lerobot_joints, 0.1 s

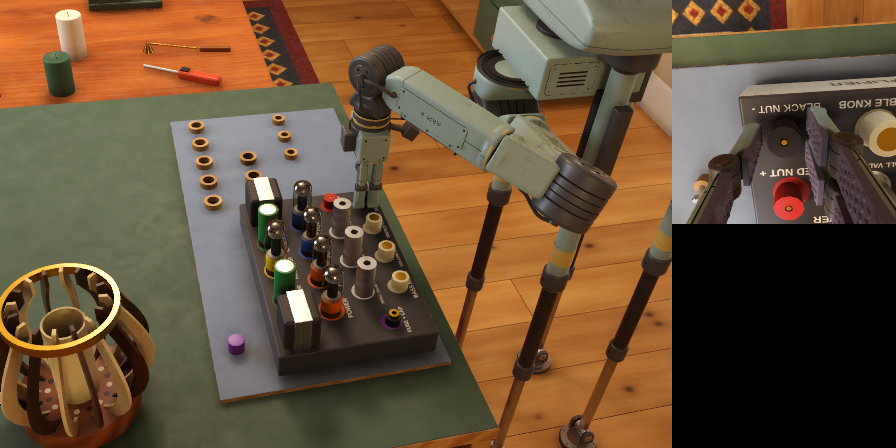R joints -86 103 64 136 62 98 128, 510 72 84, 0 0 -100, 6 100 0, 33. Torso joints 550. Base. Camera 882 1125 952, -22 -73 -65, -97 24 6
{"j1.pos": -86.1, "j2.pos": 102.7, "j3.pos": 63.7, "j4.pos": 136.2, "j5.pos": 62.1, "j6.pos": 98.0, "j7.pos": 128.3, "grip.pos": 28, "t1.pos": 550.0, "forward.pos": 0.0, "left.pos": 0.0, "turn_left.pos": 0.0}

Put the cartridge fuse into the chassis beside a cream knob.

{"j1.pos": -86.1, "j2.pos": 103.0, "j3.pos": 63.4, "j4.pos": 135.9, "j5.pos": 61.7, "j6.pos": 98.1, "j7.pos": 128.5, "grip.pos": 28, "t1.pos": 550.2, "forward.pos": -0.1, "left.pos": -0.1, "turn_left.pos": 0.0}
